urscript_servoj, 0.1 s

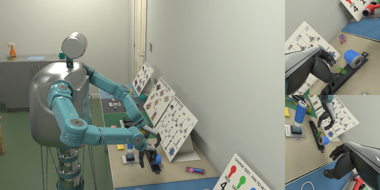R joints 73 68 -87 100 89 -38 -17, 481 -301 133, 0 0 -100, 71 70 0, 44, tips 15 17 124, 23 76 125, 6 76 125. L joints 69 -3 -87 74 27 -83 86, 513 -74 107, 0 0 -100, -99 -10 0, 35, tips 15 -22 124, 24 -72 125, 7 -72 125. Torso joints 362. Base. Camera 440 -1494 920, 1 94 -34, 100 0 2
servoj([1.2731, 1.1862, -1.5238, 1.7531, 1.5460, -0.6681, -0.2889]) # right
rq_move(137) # right
set_thumb([0.015, 0.017, 0.124]) # right
set_index([0.023, 0.076, 0.125]) # right
set_middle([0.006, 0.076, 0.125]) # right
servoj([1.2018, -0.0547, -1.5220, 1.2872, 0.4716, -1.4462, 1.5067]) # left
rq_move(163) # left
set_thumb([0.015, -0.022, 0.124]) # left
set_index([0.024, -0.072, 0.125]) # left
set_middle([0.007, -0.072, 0.125]) # left
set_torso([0.362])
set_base([0.000, 0.000, 0.0000])

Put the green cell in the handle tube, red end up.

set_thumb([0.015, 0.016, 0.124]) # right
set_index([0.024, 0.077, 0.125]) # right
set_middle([0.006, 0.075, 0.125]) # right
servoj([1.1988, -0.0549, -1.5235, 1.2819, 0.4692, -1.4400, 1.5061]) # left
rq_move(164) # left
set_thumb([0.016, -0.022, 0.124]) # left
set_index([0.024, -0.072, 0.126]) # left
set_middle([0.007, -0.071, 0.126]) # left
